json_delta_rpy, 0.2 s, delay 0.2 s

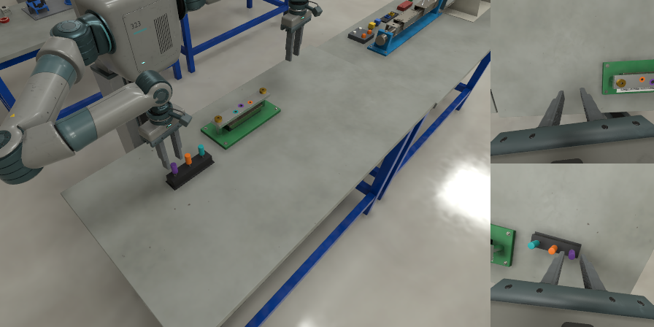R 455 -256 110, 0 0 -100, 2 -100 0, 40. L 462 381 168, 0 0 -100, -2 -100 0, 40. Base. Camera 1040 -630 843, -41 51 -75, 78 63 0

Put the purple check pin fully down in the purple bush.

{"right": {"position": {"x": -2.6, "y": 0.7, "z": -14.7}}}
